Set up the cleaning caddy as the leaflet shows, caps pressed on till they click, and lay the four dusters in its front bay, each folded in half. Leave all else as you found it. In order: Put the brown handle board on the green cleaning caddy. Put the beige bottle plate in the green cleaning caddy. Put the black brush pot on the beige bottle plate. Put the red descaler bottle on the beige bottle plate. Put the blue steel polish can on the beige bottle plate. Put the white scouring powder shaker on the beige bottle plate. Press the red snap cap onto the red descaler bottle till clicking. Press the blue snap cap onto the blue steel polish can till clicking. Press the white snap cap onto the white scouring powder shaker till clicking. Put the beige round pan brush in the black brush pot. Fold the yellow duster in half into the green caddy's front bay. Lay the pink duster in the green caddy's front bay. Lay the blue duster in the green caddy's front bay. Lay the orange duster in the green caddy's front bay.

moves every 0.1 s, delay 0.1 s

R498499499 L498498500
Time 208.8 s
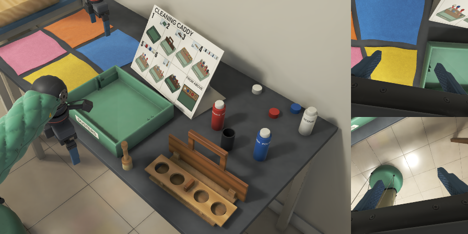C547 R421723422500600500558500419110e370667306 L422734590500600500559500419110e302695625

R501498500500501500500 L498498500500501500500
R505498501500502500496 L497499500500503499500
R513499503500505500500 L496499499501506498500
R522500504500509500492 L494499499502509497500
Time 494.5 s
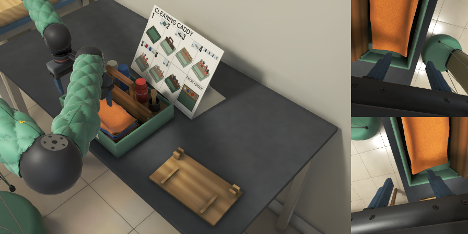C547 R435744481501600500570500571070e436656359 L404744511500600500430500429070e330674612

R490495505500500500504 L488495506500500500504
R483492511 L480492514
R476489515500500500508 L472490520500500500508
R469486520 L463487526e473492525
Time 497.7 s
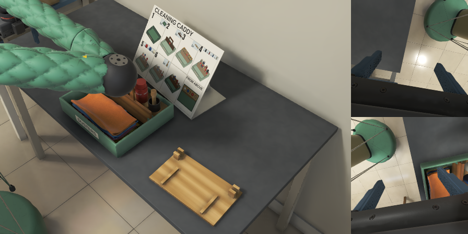C547 R363714528500600499571500571109e457678448 L318714573500600500430500429109e223650654

hold
hold
hold
hold
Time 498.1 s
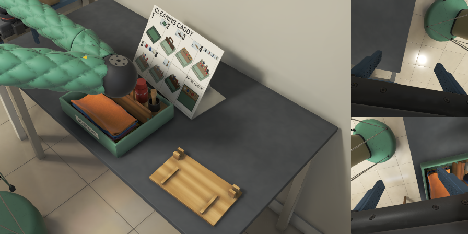C547 R364714528500600499571500571109e457677448 L319714572500600500430500429109e224650654

hold
hold
hold
hold
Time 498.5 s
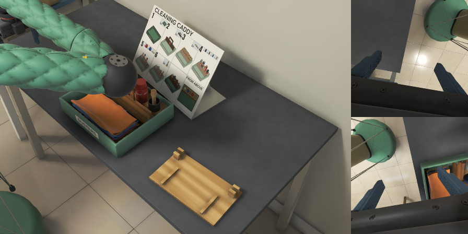C547 R364714528500600499571500571109e457677447 L318714572500600500430500429109e224650654

hold
hold
hold
hold
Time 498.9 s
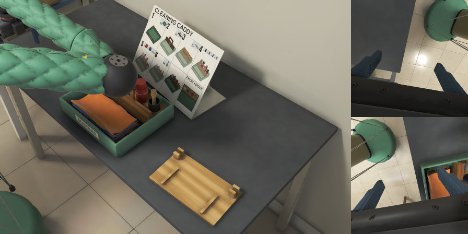C547 R364714528500600499571500571109e457677447 L319714572500600500430500429109e224650654

done
